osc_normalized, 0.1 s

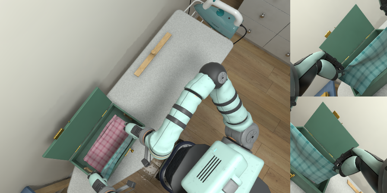R 488 21 1066, 16 -1 -99, 99 0 16, 0, tips 13 35 103, 18 47 105, 3 46 104. L 490 229 1066, 16 0 -99, -99 1 -16, 0, tips 13 -33 104, 18 -44 105, 4 -44 104. Base. Camera 391 49 1921, 15 -20 -97, -83 -56 -1

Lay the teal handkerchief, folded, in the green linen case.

[0.050, -0.001, -0.093, -0.001, -0.011, -0.004, 1.00, 0.000, 0.000, 0.000, 0.000, 0.000, 0.000, 0.000, 0.000, 0.000, 0.048, 0.001, -0.095, -0.001, -0.006, 0.000, 1.00, 0.000, 0.000, 0.000, 0.000, 0.000, 0.000, 0.000, 0.000, 0.000, 0.000, 0.000, 0.000]
